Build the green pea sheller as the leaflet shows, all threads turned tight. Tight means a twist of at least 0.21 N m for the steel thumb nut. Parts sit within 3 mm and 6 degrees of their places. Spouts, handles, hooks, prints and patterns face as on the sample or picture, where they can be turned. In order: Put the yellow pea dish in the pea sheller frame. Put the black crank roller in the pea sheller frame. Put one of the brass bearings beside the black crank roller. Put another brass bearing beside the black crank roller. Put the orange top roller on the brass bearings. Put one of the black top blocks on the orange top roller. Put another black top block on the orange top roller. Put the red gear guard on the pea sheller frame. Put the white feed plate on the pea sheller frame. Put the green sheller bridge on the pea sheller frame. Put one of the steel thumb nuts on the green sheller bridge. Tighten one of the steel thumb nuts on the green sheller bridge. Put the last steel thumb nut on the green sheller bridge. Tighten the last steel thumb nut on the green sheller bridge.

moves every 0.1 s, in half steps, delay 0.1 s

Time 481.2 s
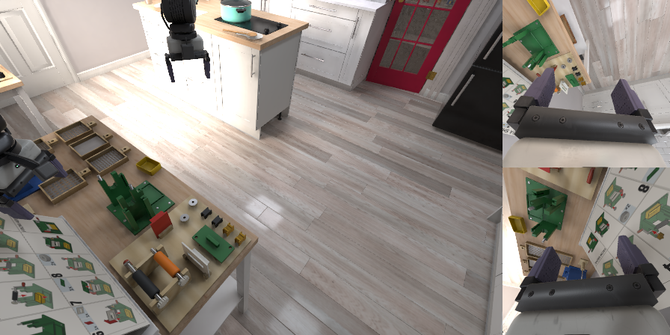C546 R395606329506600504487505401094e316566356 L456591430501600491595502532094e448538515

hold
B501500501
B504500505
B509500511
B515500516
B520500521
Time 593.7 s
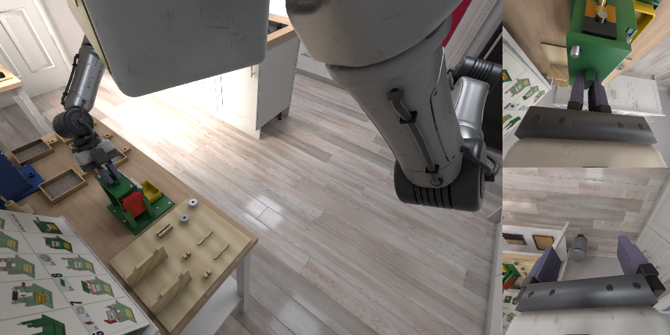C546 R619606379498600507591504459094e570566311 L401644372537588470563500578012e395558453

L500508500
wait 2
L500502500500498500513
hold
L500502500500500500500
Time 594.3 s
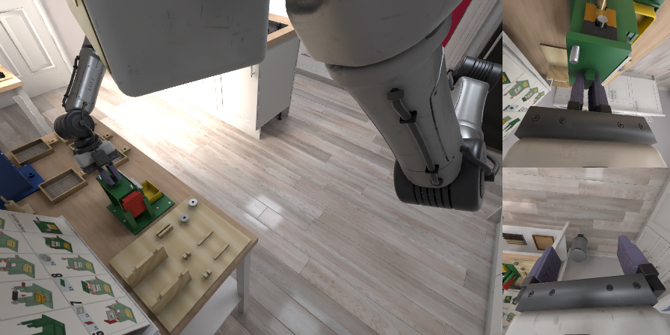C546 R619606379498600507591504459094e570566311 L401644371537588471563500578012e395558452

hold
hold
hold
L500494500e504500505
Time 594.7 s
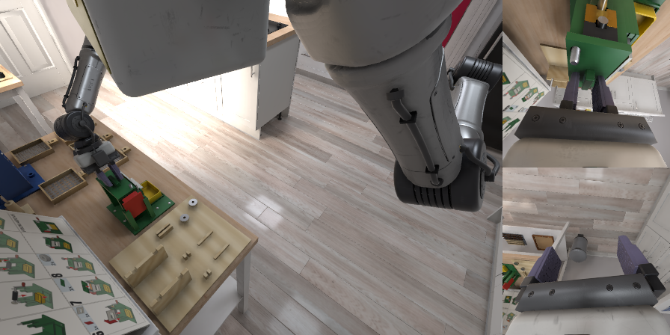C546 R619606379498600507591504459094e570566311 L401645371537588471563500578025e395559452

L502480501e502494508
L509470500499484502520e492488507
L519464499497458505500e481488497
L532468495493440512500e481494489
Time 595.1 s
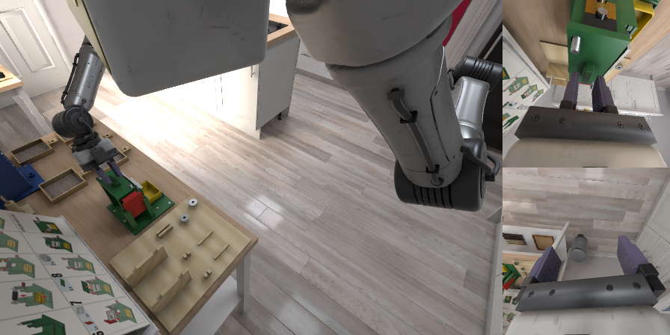C546 R619606379498600507591504459094e570566311 L403640372538589473556501583025e394557453

L543478492488434521500e491502491
L556492490486434529500
L565502486485434531500
L569508483486434529500
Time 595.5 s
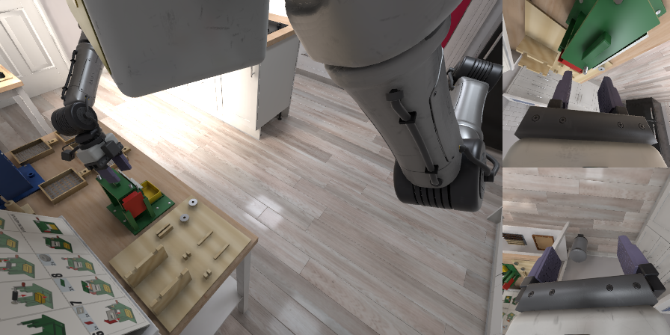C546 R619606379498600507591505459094e570566311 L413636370533593483510514598045e394559451

L568510485490432526500
L570510486493430526500
L571510484494430527500
L568510485495430525500
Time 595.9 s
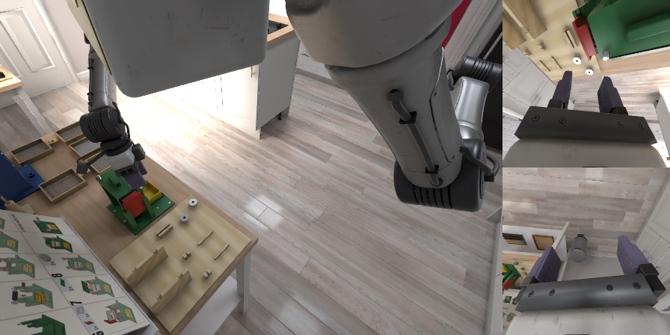C546 R619606379498600507591504459094e570566311 L427638367520597490458518589045e396566443

L566510484499430522500
L560516487502430522500
L554522489504428521500
L547532490504426518500
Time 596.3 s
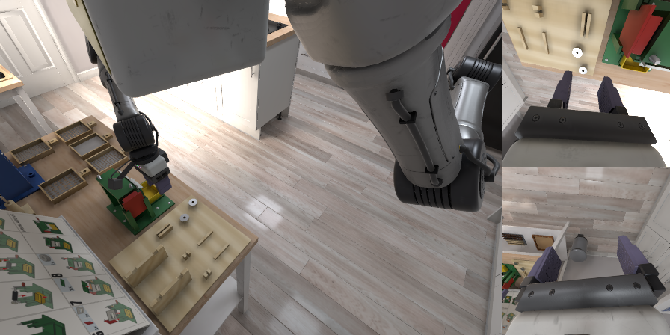C546 R619606379498600507591504459094e570566311 L441641364507600496417508555045e399573432

L540546490503420511500e508524440
L531564494502412505500
L520582497501404503500
L508590498500410500500
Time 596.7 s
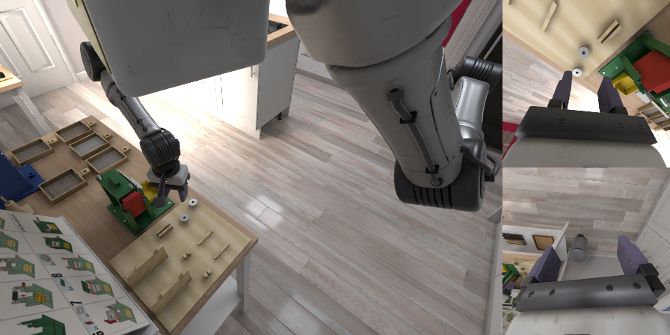C546 R619606379498600507591504459094e570566311 L449653362500600500400500496045e399577418

L501584498501430498500
L500568500501454498500
L501546503
L501528503500496500500
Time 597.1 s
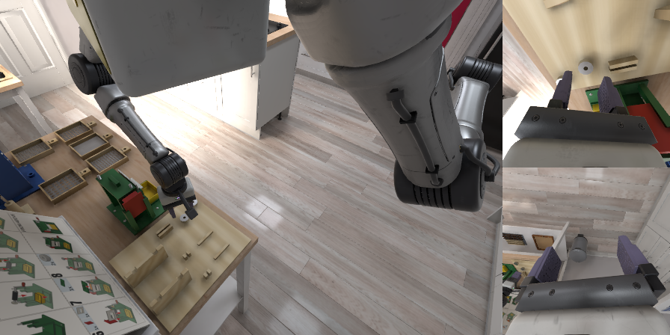C546 R619606379498600507591504459094e570566311 L449669362500600500412500452045e400579409

hold
hold
hold
L500500500
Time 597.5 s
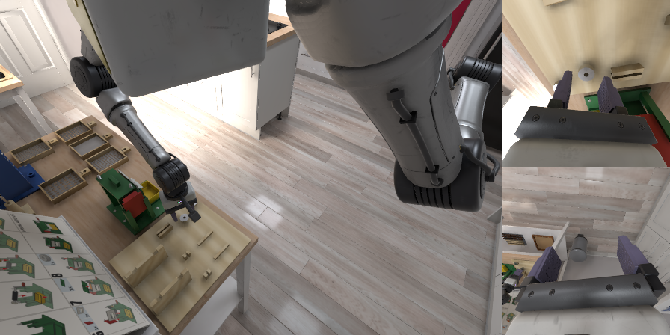C546 R619606379498600507591504459094e570566311 L449672362500600500412500452045e401579409

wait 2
L500508500
L500516500
L500522500
L500526500
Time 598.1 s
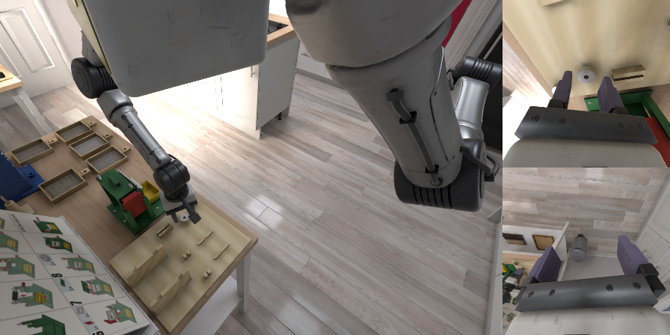C546 R619606379498600507591504459094e570566311 L449675362500600500412500453045e402580408

L501524498
L501518498
L500510500
hold
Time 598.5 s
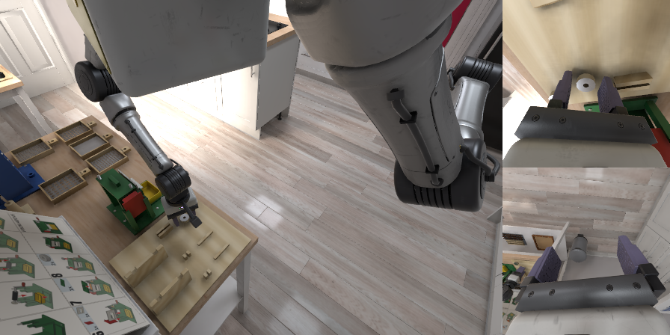C546 R619606379498600507591504459094e570566311 L450679362500600500412500453045e404581406

hold
L500500500500500500460
L500500500500500500460
L500500500500500500460
hold
L500500500500500500460
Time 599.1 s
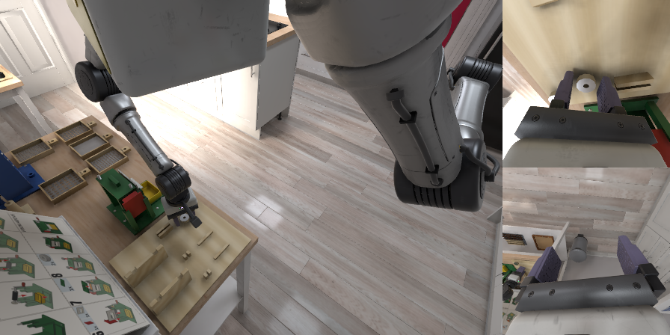C546 R619606379498600507591504459094e570566311 L450679362500600500412500453032e404581406

hold
hold
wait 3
L500488500
L500472500500496500500
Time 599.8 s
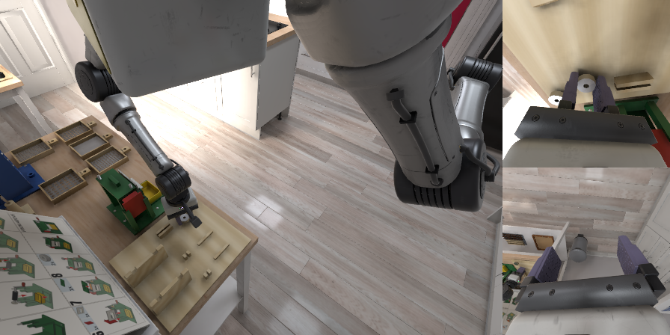C546 R619606379498600507591504459094e570566311 L450678362500600500412500453027e404581407

L497450501500480500500
L497430501500464500500
L498408499500448500500
L500396500500440500500
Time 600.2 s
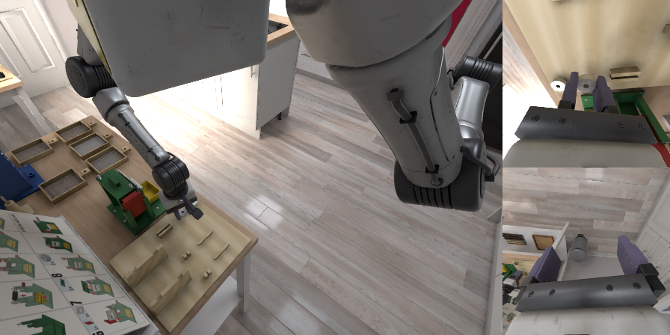C546 R619606379498600507591505459094e570566311 L449666362500600500422500437027e394576406

L500390500500436500500
L495390502500432500500
L474400506502424501500
L447418514502420501500e421426470
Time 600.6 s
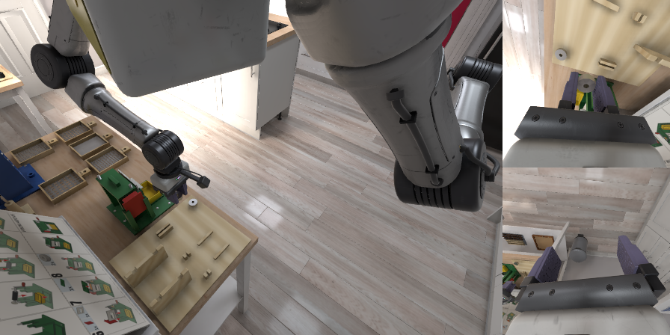C546 R619606379498600507591505459094e570566311 L448643362500600499460499408027e380566399

L418450521502422501500e418414487
L400478524501428498500e423410503
L390494526501432498500e436416533
L390498526500434500500e454430562
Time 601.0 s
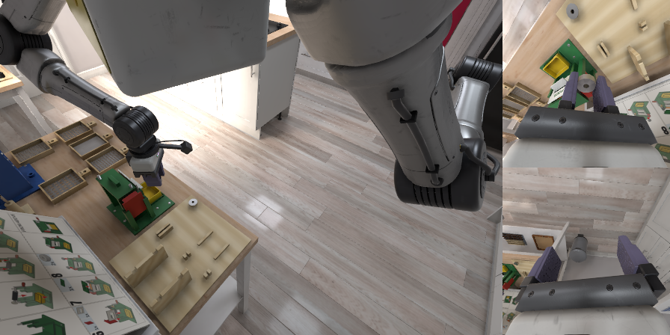C546 R619606379498600507591505459094e570566311 L430634366500600500515500401027e364548400

L390500528500434500500e467438576
L391500527500436500500e476444576
L390498526499440502500e484448574
L394498526499444502500e492454569
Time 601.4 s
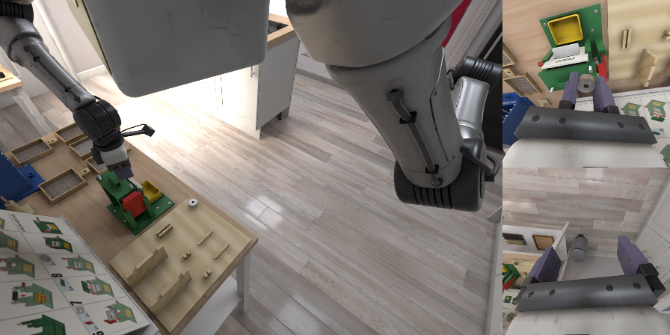C546 R619606379498600507591505459094e570566311 L407634372500600500558500419027e359536416

L407500524500450500500e498464554
L422504516500454500500e502476542
L450506511500462500500e505492528
L476506507500470500500e505502519
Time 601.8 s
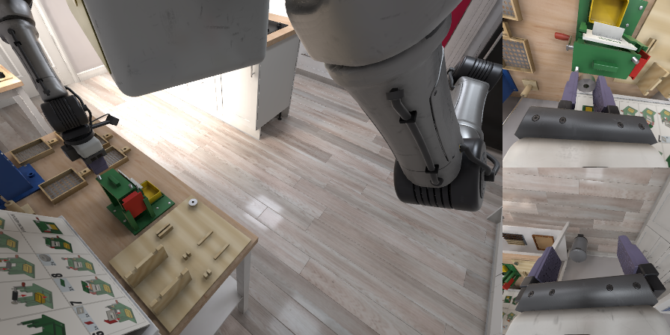C546 R619606379498600507591505459094e570566311 L388634376500600500583500444027e359530426

L492504502e504504509
L498502499499494502500
hold
hold
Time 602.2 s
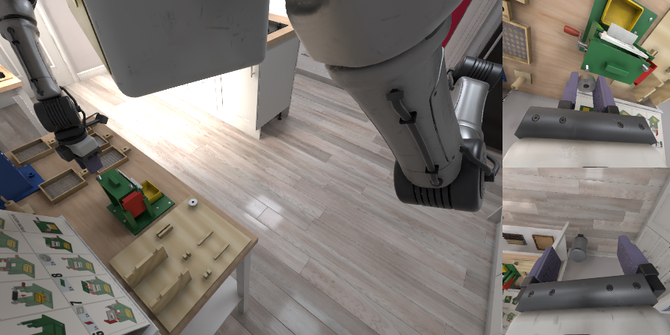C546 R619606379498600507591504459094e570566311 L387635377500600500588500453027e359530427

hold
L503506499501482498500e505508503
L503514499501462498500e510516508
L503518499500446500500e515524510
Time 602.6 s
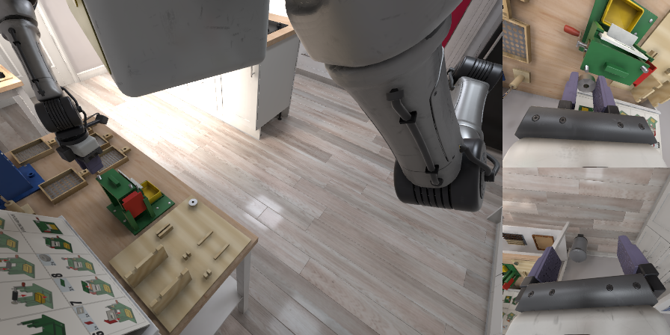C546 R619606379498600507591504459094e570566311 L387636377500600500592500461027e360532428

L500520500500438500500e510520503
L500516500500434500500e500508488
L499512497499434502500
L498510499500438500500
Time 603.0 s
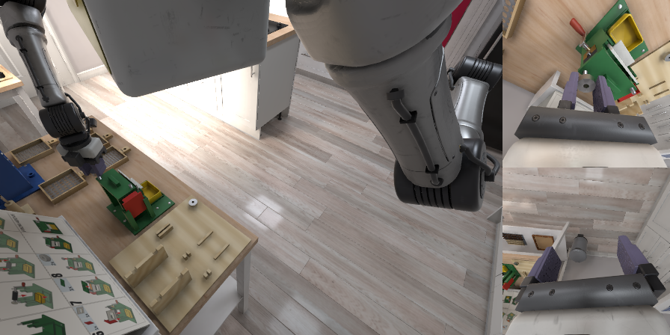C546 R619606379498600507591504459094e570566311 L387640377500600500600500505027e360534426

L499510502500444500500
L500508500500454500500
L500508500500466500500
L500508500500480500500
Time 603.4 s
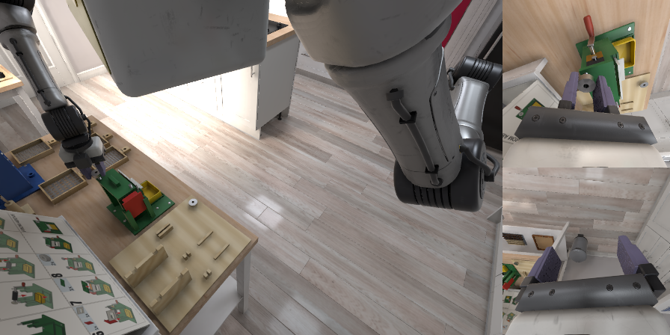C546 R619606379498600507591505459094e570566311 L387642377500600500591500542027e358533420

L500508500
L501506498
L503506499
L503504499
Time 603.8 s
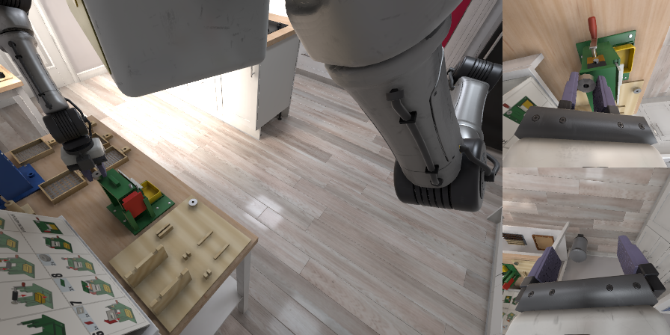C546 R619606379498600507591505459094e570566311 L387643377500600500588500547027e358533419

hold
hold
L503504499500550500500
L503504499500600500500
L503504499500620500500
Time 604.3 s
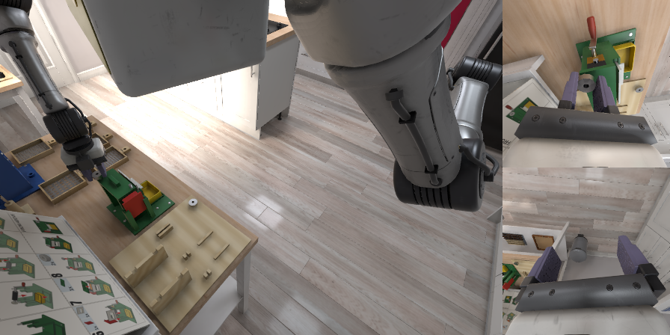C546 R619606379498600507591505459094e570566311 L387643377500600500597500526027e360535423

L503504499500622500500e530530549
L503504499500624500500
L503504499500624500500
L501504498500624500500e532528536
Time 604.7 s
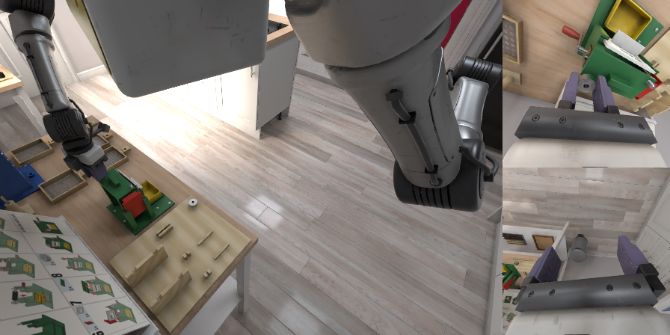C546 R619606379498600507591504459094e570566311 L387643377500600500581500442027e366541432

L501504498500624500500
L501504498500624500500
L501504498500622500500
L501504498500622500500e532526525
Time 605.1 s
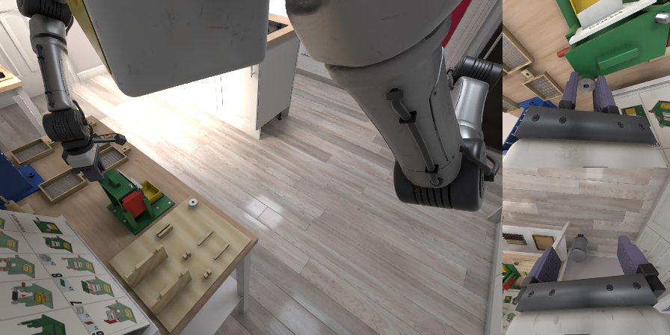C546 R619606379498600507591504459094e570566311 L387643377500600500506500400027e372545438

L501504498500624500500
L503504499500624500500
L503504499500624500500
L503504499500624500500e535524519
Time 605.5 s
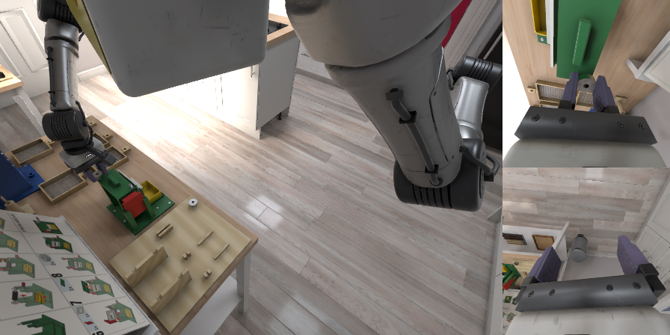C546 R619606379498600507591504459094e570566311 L387643377500600500427500432027e378550443

L503504499500624500500
L503504499500624500500
L503504499500622500500
L503504499500624500500e540528515
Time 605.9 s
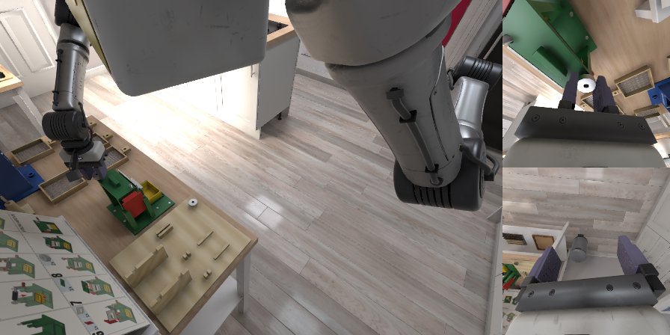C546 R619606379498600507591504459094e570566311 L387643377500600500401500514027e385554446

L503504499500624500500
L503504499500624500500
L503504499500624500500
L503504499500624500500e550530509
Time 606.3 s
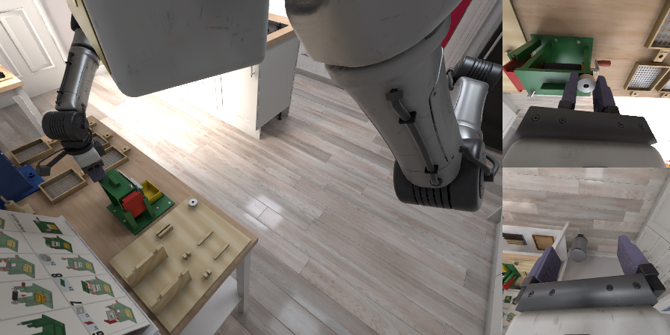C546 R619606379498600507591504459094e570566311 L387643377500600500448500586027e393559449

L503504499500624500500
L503504499500620500500
L503504499500620500500e538522501
L503504499500618500500e521512500
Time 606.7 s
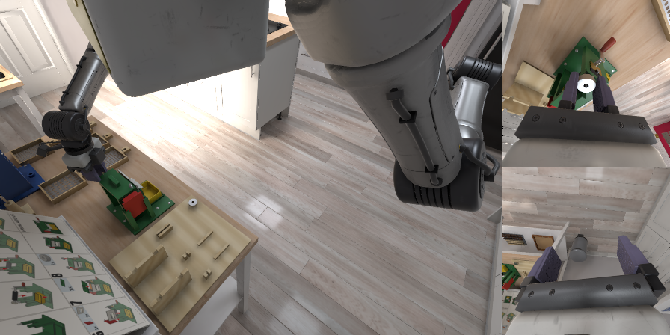C546 R619606379498600507591504459094e570566311 L387643377500600500533500594027e402565450

L503504499500614500500e519512499
L503504499500580500500
L503504499500534500500
hold
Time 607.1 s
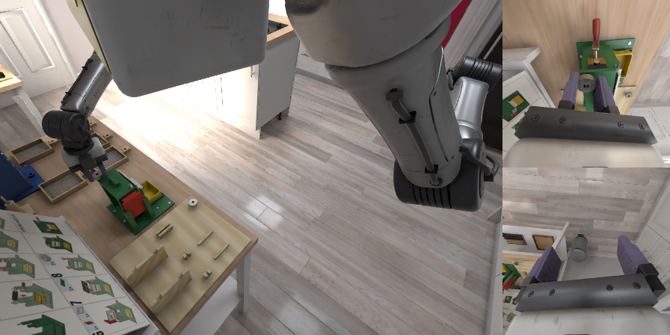C546 R619606379498600507591505459094e570566311 L387643377500600500584500554027e405567450

hold
L503504499500502500510
L503504499500502500508
hold
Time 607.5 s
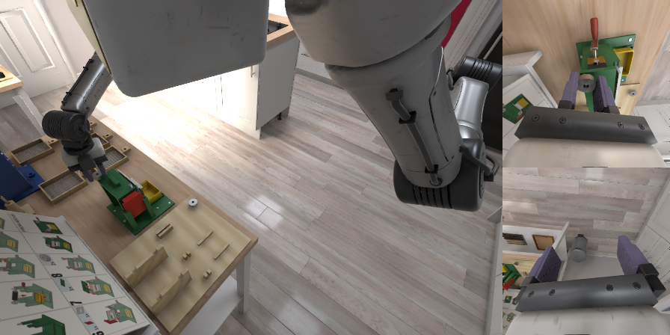C546 R619606379498600507591505459094e570566311 L387643377500600500585500553027e405567450

hold
hold
hold
L497496501500482500500
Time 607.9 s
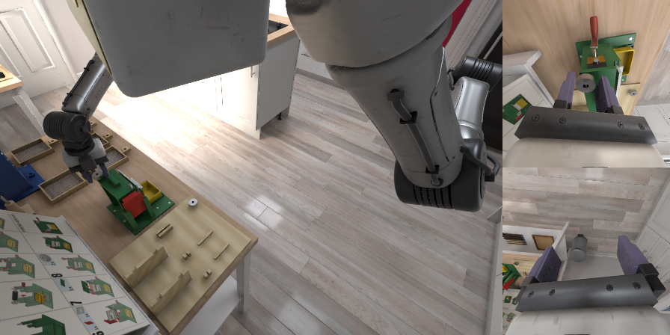C546 R619606379498600507591504459094e570566311 L387644377500600500585500553035e406567450

L498486499500440500500
L497478501500402500500
L499486502500386500500
L499496502501384498500
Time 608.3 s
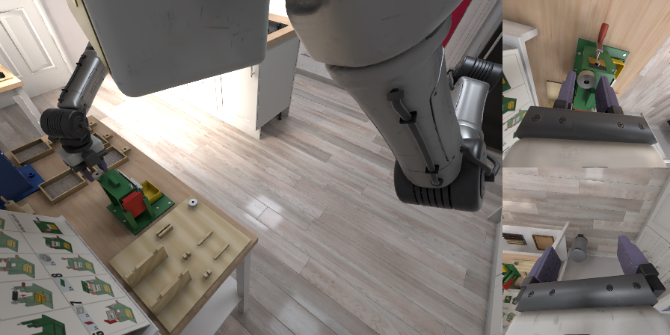C546 R619606379498600507591505459094e570566311 L387641377499600500539500592035e397561450

L501500498499386497500
L500500500498386499500e465478492
L500500500500384500500
L502500501500384500500
